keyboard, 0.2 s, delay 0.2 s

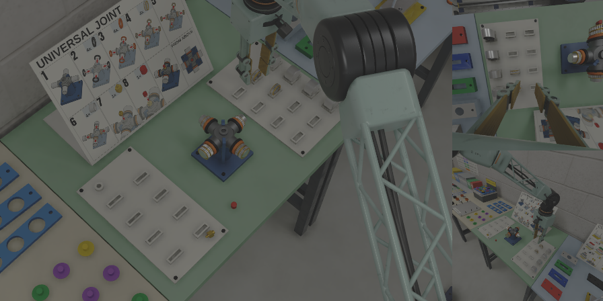R 113 1255 991, 0 100 -2, -83 -2 -55, 44. Base. Camera 1359, 3 86 51, 100 -3 0

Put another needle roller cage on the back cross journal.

> d3 f8 w7 q4
